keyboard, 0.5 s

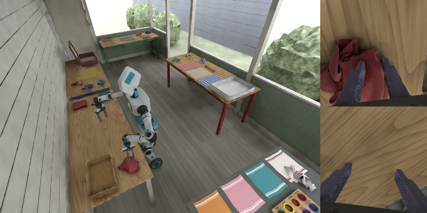R -739 1267 1340, 7 98 -16, 37 12 92, 90. L -376 1458 932, 11 97 -23, 89 0 45, 36. Base. Camera 1506, -3 64 77, 100 5 0

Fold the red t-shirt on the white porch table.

L> f17 x10
